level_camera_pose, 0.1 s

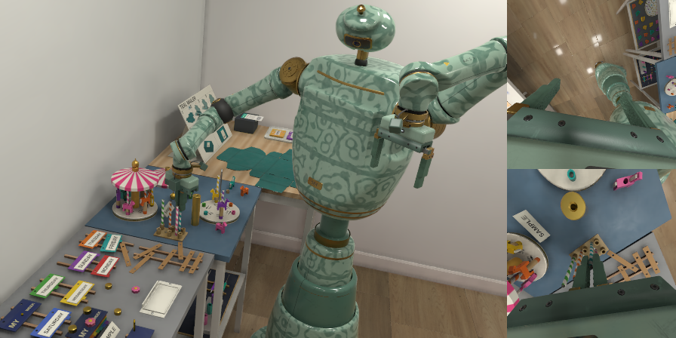R -160 840 1455, 0 100 0, 81 0 -59, 7. L 377 446 1021, 0 100 0, -65 0 76, 110. Base. Camera 948, 4 42 91, 99 -11 0
R460710614500600500581500441007 L594612505500600500435500576110 B500500500

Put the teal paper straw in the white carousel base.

R460709614500600500581500441008
